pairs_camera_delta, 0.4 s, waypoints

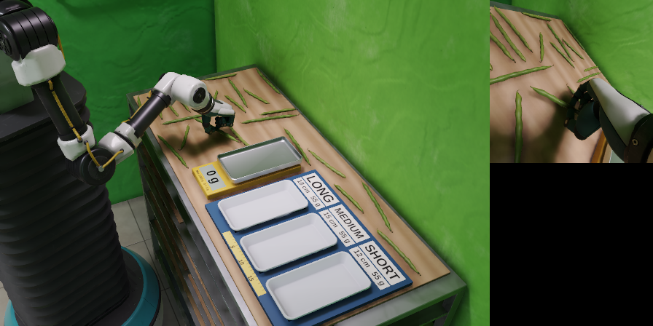R -83 -95 1547, 0 76 65, 68 -48 56, 0, tips 18 35 106, 19 55 108, 6 44 66, -9 41 60, -21 40 54. Base. Camera 966, 0 -76 -65

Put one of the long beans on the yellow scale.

position x=+15 y=-5 z=-15 rotation rx=+0.0 ry=+1.5 rz=+1.3 grip=+1 thumb thumb_x=+0 thumb_y=+3 thumb_z=-1 index index_x=+0 index_y=-3 index_z=-1 middle middle_x=+0 middle_y=+0 middle_z=+0 ring ring_x=-1 ring_y=+1 ring_z=-1 little little_x=+0 little_y=+1 little_z=-1 | base forward=+0 left=+0 turn_left=+0.0
